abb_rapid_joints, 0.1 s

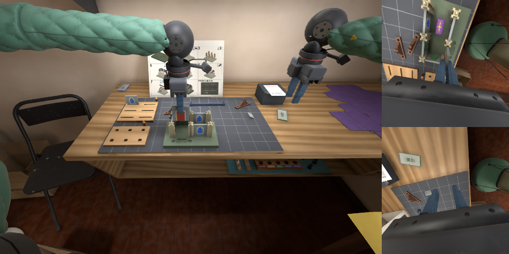R joints 103 51 -90 112 -79 97 -42, 705 -224 182, 1 0 -100, -97 -23 0, 34. L joints 116 49 -104 128 107 -85 0, 580 154 160, 0 0 -100, -97 -23 0, 5. Torso joints 515. Camera 144 18 463, 74 17 -65, 22 -98 0
T_ROB_R: MoveAbsJ [103.5,51.2,-89.7,112.3,-78.9,96.6,-41.6], vmax, fine, tool0;
T_ROB_R: g_MoveTo 33.8;
T_ROB_L: MoveAbsJ [116.4,49.3,-103.5,128.1,107.0,-85.0,-0.5], vmax, fine, tool0;
T_ROB_L: g_MoveTo 4.6;
Set_torso [514.8];

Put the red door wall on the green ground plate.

T_ROB_L: MoveAbsJ [116.2,49.3,-103.6,128.2,106.8,-84.9,-0.5], vmax, fine, tool0;
T_ROB_L: g_MoveTo 0.0;
